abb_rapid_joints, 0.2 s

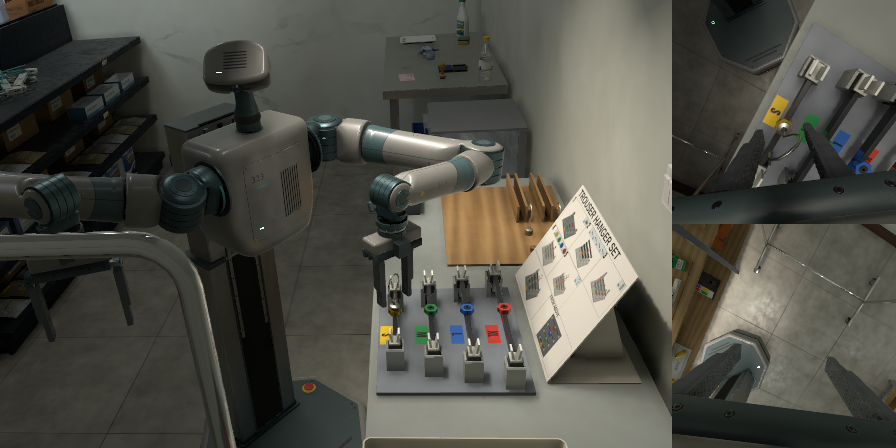R joints 62 124 -43 128 -64 97 -135, 220 -567 283, 0 0 -100, -54 -84 0, 128. L joints 86 20 -82 118 91 -98 -97, 469 17 127, -1 0 -100, 26 97 0, 60. Torso joints 696. Base. Camera 1255 -946 974, -62 63 -47, 74 67 -8
T_ROB_R: MoveAbsJ [61.6,124.0,-43.2,128.4,-64.0,97.2,-134.9], vmax, fine, tool0;
T_ROB_R: g_MoveTo 128.0;
T_ROB_L: MoveAbsJ [86.4,19.7,-81.6,118.3,90.6,-97.9,-96.6], vmax, fine, tool0;
T_ROB_L: g_MoveTo 60.2;
Set_torso [695.9];
Set_base [0.0,0.0,0.0];

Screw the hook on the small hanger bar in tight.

T_ROB_R: MoveAbsJ [61.6,124.0,-43.5,128.5,-64.2,97.0,-134.9], vmax, fine, tool0;
T_ROB_L: MoveAbsJ [86.7,19.8,-82.2,118.6,90.2,-97.4,-62.3], vmax, fine, tool0;
Set_torso [697.3];
Set_base [0.0,-0.1,0.0];
